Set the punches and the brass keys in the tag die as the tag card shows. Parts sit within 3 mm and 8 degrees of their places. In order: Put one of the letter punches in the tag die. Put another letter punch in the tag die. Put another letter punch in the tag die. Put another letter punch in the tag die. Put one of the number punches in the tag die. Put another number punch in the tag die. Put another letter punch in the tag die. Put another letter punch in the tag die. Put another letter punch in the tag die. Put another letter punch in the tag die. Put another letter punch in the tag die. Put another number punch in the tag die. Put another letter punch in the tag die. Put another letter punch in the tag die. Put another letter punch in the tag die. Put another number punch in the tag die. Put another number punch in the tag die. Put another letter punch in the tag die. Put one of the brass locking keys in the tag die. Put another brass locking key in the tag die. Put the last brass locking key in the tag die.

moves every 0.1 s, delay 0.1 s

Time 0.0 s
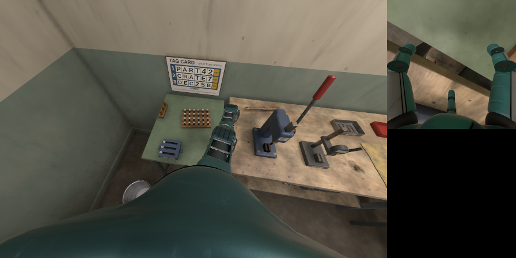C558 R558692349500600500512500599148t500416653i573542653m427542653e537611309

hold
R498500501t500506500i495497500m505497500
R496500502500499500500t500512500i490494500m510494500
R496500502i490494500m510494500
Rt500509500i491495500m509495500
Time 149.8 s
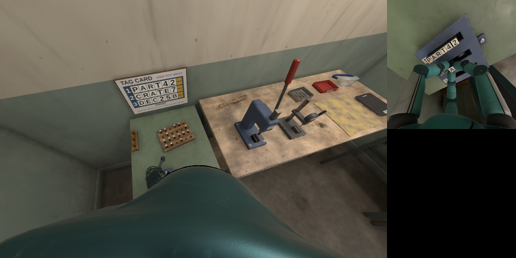C558 R463691285502600500568499427010t500486652i511507652m489507652e526644233

R499505500m506495497
R499505500
Ri495497498m507495497
Rm507495496
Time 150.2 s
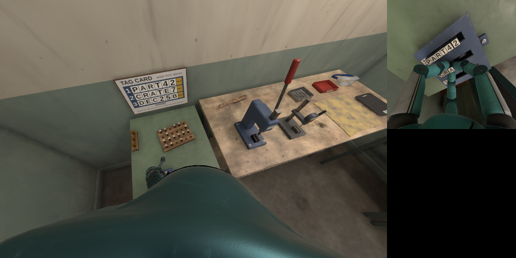C558 R462693285501600500568499427010t500486652i511506651m488507653e526644233

Rt500506497m507494496
Rm507494496
Rm507494496
Rt500504498i497498498m505496497
Rt500501499i499499499m502498499
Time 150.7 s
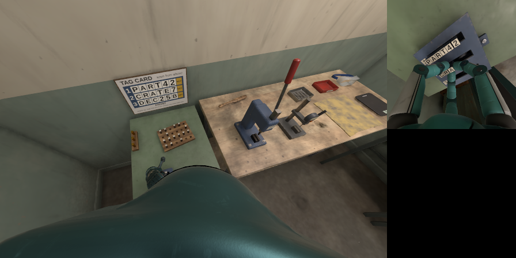C558 R462693285501600500568499427011t500485652i511506652m488507653e526644233

Rt500499500i501500500m499500500
Rt500499500i501501500m499501500
Rt500498500i502501500m498501500
Rt500498500i502501500m498501500
Rt500497500i502501500m498501500
Rt500499500i502501500
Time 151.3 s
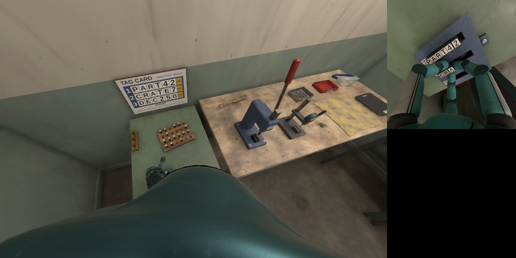C558 R462693285501600500568499427016t500483652i513508652m486508653e526644233

Rt500499500m498501500
R500496500i502501501
R500491500
R500484501500501500500
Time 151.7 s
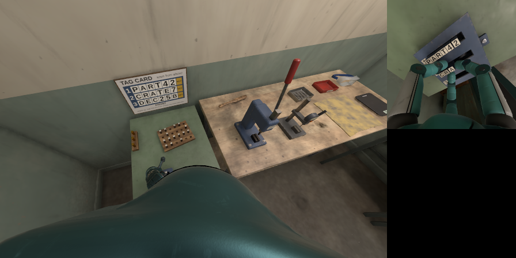C558 R462692285501600500568499427019t500482652i515508652m484509653e526644233

R500479504500504500500
R500479515499513500500
R500483527498524501500
R500490538498533502500
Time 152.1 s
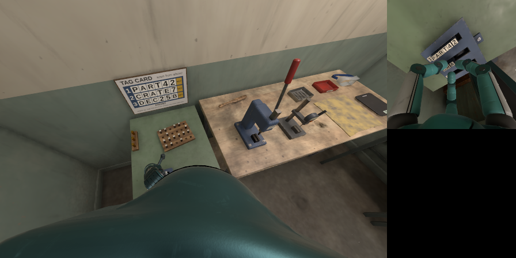C557 R462684288501600499561499421020t500482652i515509653m484509653e522645235

R501497544498538501500
R501500546498540501500
R500500547499540502500
R500500548500541502500
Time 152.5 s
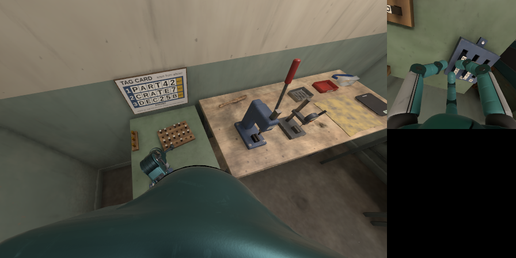C558 R462682306497600496511497401020t500482652i515509653m484510653e509647246

R501501547500541502500
R501501547500541502500
R500500546501540502500
R500500545501539502500
